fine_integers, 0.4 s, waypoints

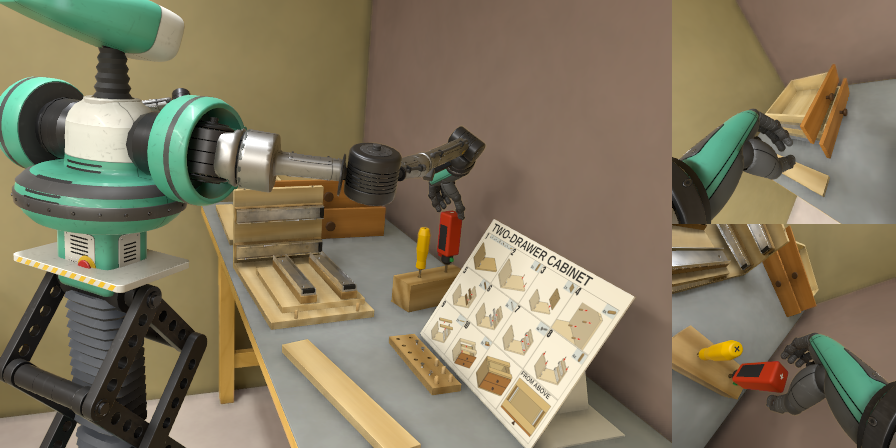R 594 -504 234, 34 -22 -91, 54 84 0, 62, tips 15 9 125, 21 85 125, 4 86 125, -12 86 122, -28 88 109. L 598 152 278, 26 -18 -95, -97 0 -26, 12, tips 16 -33 125, 24 -61 125, 7 -60 125, -10 -40 66, -21 -39 60. Base. Camera -863 -926 646, 85 43 -30, 46 -89 5
59384,-50432,23368,7690,26278,-1642,6201,1479,854,12482,2101,8539,12547,416,8571,12530,-1235,8590,12169,-2754,8809,10911,59767,15234,27756,-21245,21797,-4762,1210,1557,-3328,12476,2354,-6060,12527,659,-6015,12495,-966,-4015,6589,-2145,-3879,5976,0,0,0

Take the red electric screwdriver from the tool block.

59360,-50215,21093,7675,26275,-1648,6217,1493,829,12482,2173,8533,12545,420,8554,12528,-1239,8623,12166,-2702,8759,10930,59775,15219,27755,-21246,21796,-4758,1261,1541,-3321,12476,2361,-6015,12575,660,-6008,12497,-994,-4023,6533,-2125,-3872,5975,-7,-7,-1
